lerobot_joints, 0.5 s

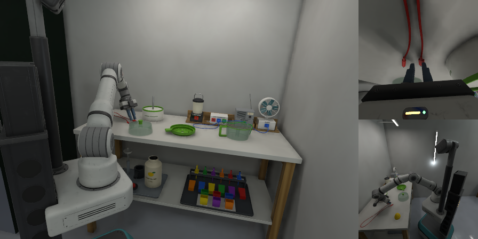R joints -62 49 66 -19 85 145, 408 501 30, 14 -44 -89, 97 22 4, 19. Torso joints 331. Base. Camera -101 -765 452, 55 78 -30, 83 -56 6
{"j1.pos": -62.2, "j2.pos": 49.4, "j3.pos": 66.2, "j4.pos": -19.4, "j5.pos": 84.9, "j6.pos": 145.2, "grip.pos": 17, "t1.pos": 331.4, "forward.pos": 0.0, "left.pos": 0.0, "turn_left.pos": 0.0}

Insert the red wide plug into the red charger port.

{"j1.pos": -61.4, "j2.pos": 51.9, "j3.pos": 63.0, "j4.pos": -18.1, "j5.pos": 87.0, "j6.pos": 143.0, "grip.pos": 16, "t1.pos": 331.2, "forward.pos": 0.1, "left.pos": 0.0, "turn_left.pos": 0.0}
